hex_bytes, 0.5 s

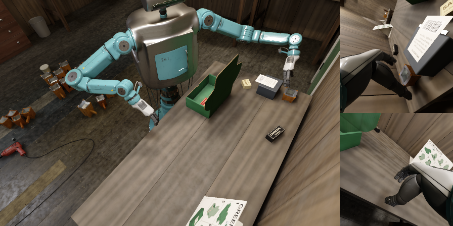R -175 871 649, 8 100 4, 74 -3 -68, 62, tips 15 8 124, 21 85 125, 4 85 125. L 635 893 900, 27 90 -35, 59 13 79, 96, tips 15 11 123, 22 -104 125, 4 -105 125. Base. Camera 1804, -7 79 61, 100 9 0

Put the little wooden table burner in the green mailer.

8008008008008008005928008008008008008008008008007E075FB627F67FC7EA1958017A581F7F684180F800830807800800800
